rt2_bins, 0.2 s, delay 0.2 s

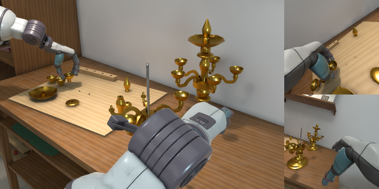R 603 -497 278, 29 43 -86, 88 23 41, 119, tips 21 -14 152, 30 130 154, 6 130 155. L 665 512 92, 5 0 -100, -96 -26 -5, 42, tips 22 -26 153, 34 -89 155, 9 -88 155. Base. Camera 236 -939 664, 44 79 -42, 86 -50 -3

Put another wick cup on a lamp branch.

0 128 128 128 128 128 128 0 128 128 128 128 128 128 128 128 128 124 90 138 126 127 128 198 128 128 128 128 128 128 128 128 128 128 128 128
